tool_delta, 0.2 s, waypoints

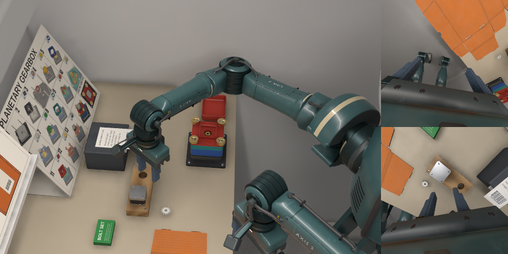R -85 1163 956, 0 100 0, -72 -1 69, 41. L 153 1022 627, 0 100 0, -54 0 84, 110. Base. Camera 1268, 2 72 69, 100 -2 0

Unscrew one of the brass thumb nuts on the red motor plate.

R472501496500500553493 L500500500 B500500500
